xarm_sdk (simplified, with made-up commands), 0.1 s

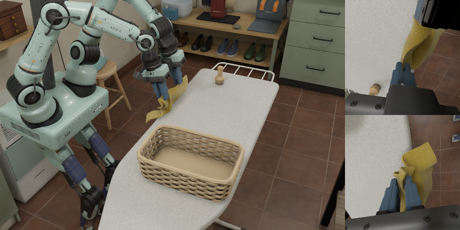R 390 61 959, 26 3 -96, -97 1 -26, 15. L 406 165 978, 25 10 -96, -97 0 -25, 4. Camera 900 -891 1632, -36 73 -58, 90 43 -2
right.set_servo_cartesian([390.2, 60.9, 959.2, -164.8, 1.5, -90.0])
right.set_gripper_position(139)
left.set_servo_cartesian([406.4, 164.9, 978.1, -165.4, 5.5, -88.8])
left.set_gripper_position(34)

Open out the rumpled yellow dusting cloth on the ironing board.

right.set_servo_cartesian([424.4, 58.6, 939.3, -158.9, 0.7, -89.9])
right.set_gripper_position(76)
left.set_servo_cartesian([450.3, 167.7, 950.2, -158.6, 5.5, -87.9])
left.set_gripper_position(0)
